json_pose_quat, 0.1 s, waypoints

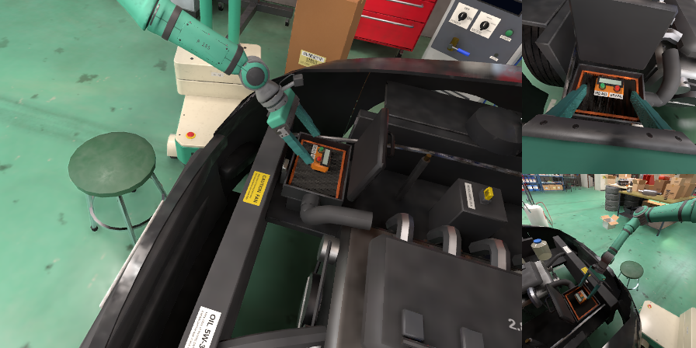R 544 345 699, 19 68 -71, 96 -26 0, 105. Camera 1214 136 1379, -63 7 -77, 0 100 9
{"arm": {"position": [0.544, 0.345, 0.699], "rotation": [0.232, -0.735, -0.560, -0.303], "gripper": 0.105}}

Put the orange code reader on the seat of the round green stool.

{"arm": {"position": [0.550, 0.362, 0.675], "rotation": [0.230, -0.738, -0.557, -0.304], "gripper": 0.102}}
